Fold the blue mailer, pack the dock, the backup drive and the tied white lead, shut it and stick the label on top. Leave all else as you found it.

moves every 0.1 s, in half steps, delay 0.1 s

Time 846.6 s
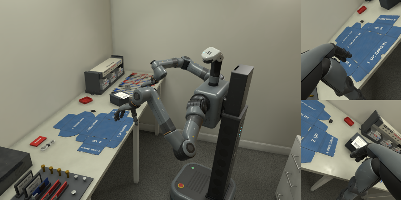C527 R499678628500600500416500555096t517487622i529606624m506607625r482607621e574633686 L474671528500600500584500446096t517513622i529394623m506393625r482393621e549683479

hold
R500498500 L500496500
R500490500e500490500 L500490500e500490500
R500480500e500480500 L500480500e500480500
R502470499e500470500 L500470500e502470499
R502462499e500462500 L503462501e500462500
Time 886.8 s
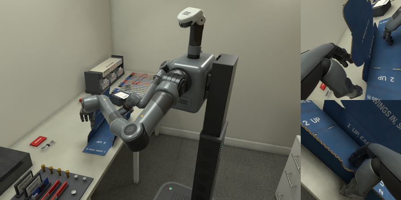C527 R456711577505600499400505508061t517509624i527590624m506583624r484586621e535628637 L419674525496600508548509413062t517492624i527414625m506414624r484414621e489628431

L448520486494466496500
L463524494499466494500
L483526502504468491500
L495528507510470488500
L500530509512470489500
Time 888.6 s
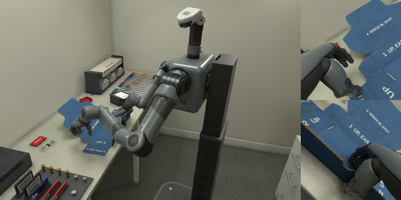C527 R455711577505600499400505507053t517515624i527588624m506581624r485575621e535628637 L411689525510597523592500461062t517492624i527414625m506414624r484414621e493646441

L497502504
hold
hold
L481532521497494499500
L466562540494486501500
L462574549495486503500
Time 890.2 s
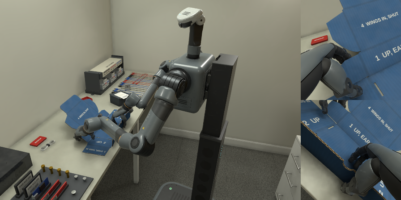C527 R455711577505600499400505507053t517515624i527588624m506581624r485575621e535628637 L411707540512589544596501472062t517492624i527413625m506414624r484414621e496656453

L531504525534490510500i500502499
L535506525528486515500
L536508522520482521500
L532512519508478525500
L526514516500476527500i500503501
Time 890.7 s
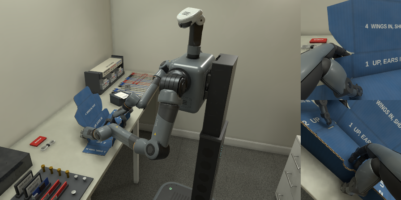C527 R455711577505600499400505507052t517515624i527588624m506580624r485575621e535628637 L418707546497573568597518486062t517492624i527413624m506414624r484414621e516665459

L520520512495478525500
L514522511492482520500
R515532503 L509522509494490510500
Lt497503500i500503500
L500520509t496505500
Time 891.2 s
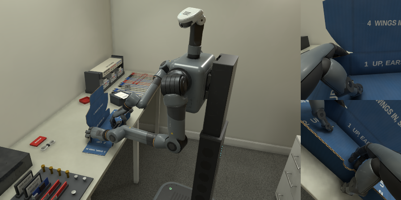C527 R455711577505600499400505507053t517515624i527588624m506581624r485575621e535628637 L422709547472571565593536502058t520489623i527414625m506414624r484414621e537670480

Lt495506500
Lt494507500
L498526510t493508500
L497532508t493509500i500502501
Lt492509500
L497532508t491510500
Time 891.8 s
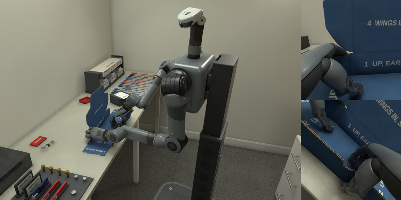C527 R455711577505600499400505508053t517515624i527588624m506581624r485575621e535628637 L422709548472570565593536502058t520488624i527414625m506414624r484414621e537670480

Lt490511499
Lt489512499i500503500r500500499
L499534507t489513498
L498536505t488514498
L498540505t487514498
Lt486515498
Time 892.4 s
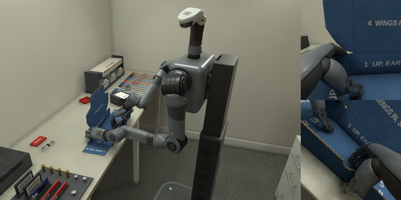C527 R455711577505600499400505508053t517515624i527588624m506581624r485575621e535628637 L422709548472570566593535502058t520489624i527415625m506414624r484414620e536670480

L498542505t486515498r500500501
R511532504 Lt485516497
Lt484516497
Lt484517497
L500542504t483516497
R511524504 L500544504
R511490504 Lt482515497r500501500
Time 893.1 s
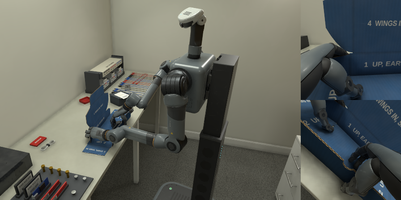C527 R456710577505600499400505508053t517515624i527588624m506581624r485575621e535628637 L422709548472570566594535502059t520490623i527415625m506414624r484413621e536670480

R507450505t500493500i500497501m500504501r499511500 Lt482514497
R494416514t500495500i500500501m500504500r499509500e498444528 Lt482513497i500501500
R491412527t500493500i500503500m500506500r499509500e502436530 Lt482512497
R489438532499500498500 Lt482512496
R490474521497500499500 Lt482511496
